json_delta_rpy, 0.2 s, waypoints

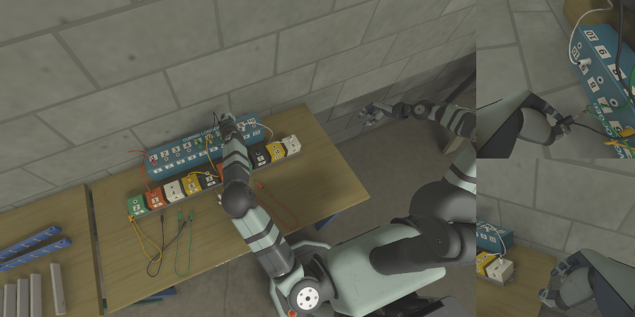R 506 -306 1074, 7 57 -82, 99 -14 -1, 15, tips 13 20 104, 12 59 106, 6 36 62, -8 34 55. L 745 217 1040, 56 47 -69, -64 77 0, 3, tips 14 -29 105, 13 -51 105, 5 -38 53, -8 -36 47. Base. Camera 116 325 1915, 45 -12 -89, -37 -93 -6

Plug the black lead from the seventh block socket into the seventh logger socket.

{"right": {"position": {"x": -0.3, "y": 0.0, "z": 0.2}, "thumb": {"thumb_x": 0.0, "thumb_y": -0.6, "thumb_z": 0.4}, "index": {"index_x": 0.0, "index_y": -0.3, "index_z": 0.0}, "middle": {"middle_x": 0.0, "middle_y": 0.1, "middle_z": 0.2}, "ring": {"ring_x": 0.0, "ring_y": 0.3, "ring_z": -0.2}}, "left": {"position": {"x": 5.8, "y": 3.9, "z": -42.3}, "rotation": {"roll": 1.5, "pitch": -2.9, "yaw": 1.0}, "grip": 0.00, "thumb": {"thumb_x": 0.2, "thumb_y": -5.5, "thumb_z": -1.4}, "index": {"index_x": 0.6, "index_y": 5.8, "index_z": -1.6}, "middle": {"middle_x": -0.3, "middle_y": -0.1, "middle_z": 0.5}, "ring": {"ring_x": 0.0, "ring_y": 0.0, "ring_z": 0.4}}}
